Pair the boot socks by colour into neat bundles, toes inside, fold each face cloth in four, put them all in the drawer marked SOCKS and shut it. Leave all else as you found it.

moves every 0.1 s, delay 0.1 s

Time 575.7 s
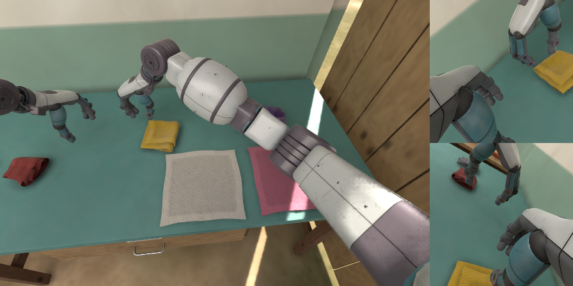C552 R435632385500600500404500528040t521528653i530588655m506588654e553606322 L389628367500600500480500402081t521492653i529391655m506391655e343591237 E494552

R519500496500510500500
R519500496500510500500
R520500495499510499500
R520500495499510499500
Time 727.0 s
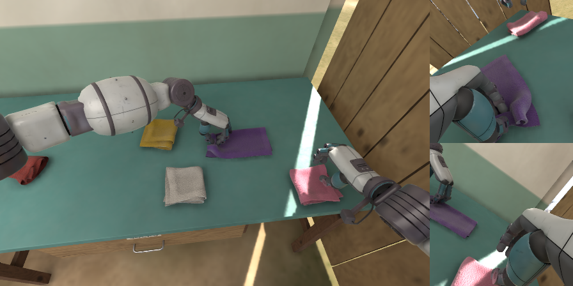C552 R580638331496592539491461592033t521531653i530585654m506585655e650603191 L499658377498600500401498489007t523453649i530427652m506423652e390580308 E494552

L503503501t500493499m500503500
L503503501i500505499
L503503500t500492498i499505499m500503500
L503503500t500491498i499506499m500503500
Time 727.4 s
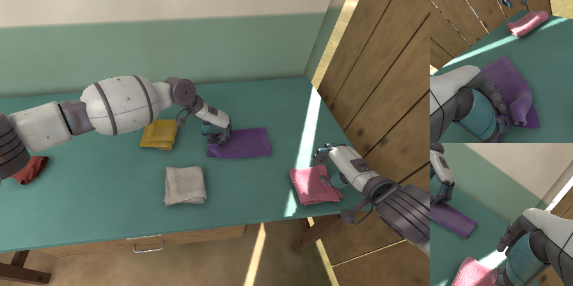C552 R580638331496592539491461592033t521531653i530585654m506585655e650604191 L500658377498600500401498489005t523453650i530428652m506426652e391580309 E494552

Lt500491497
Lt500490497i500507498m500503500
Lt501489497i500507498m501504500
hold
Li500508498m500504499
Lt500488496i500509497
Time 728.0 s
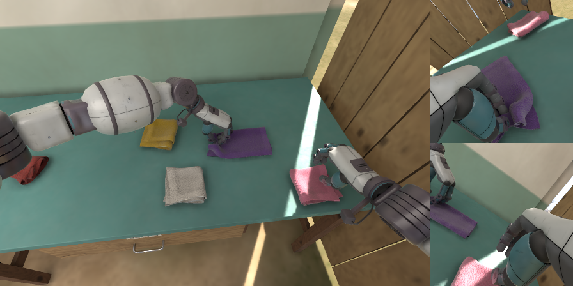C552 R580638331496592539491461592033t521531653i530585654m506585655e650604191 L501658377498600500401498489003t523453652i529429653m506429653e391580309 E494552

Lt500487496m500504499
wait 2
L500500500i500509497m500504498
L501495500
L504489501m500505498
L506483501t500487496i500510497
